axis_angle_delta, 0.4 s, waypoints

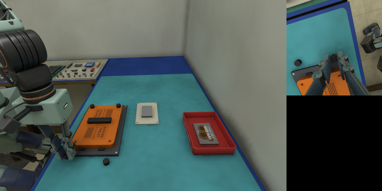R 330 -377 47, 1 -1 -100, -91 41 -1, 17. Base. Camera 429 -744 400, 30 80 -52, 93 -38 -4

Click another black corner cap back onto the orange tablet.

position: 1.9 4.2 1.8; rotation: -0.06 0.66 0.75 0.7; gripper: 0.6
base: 0.0 0.0 0.0
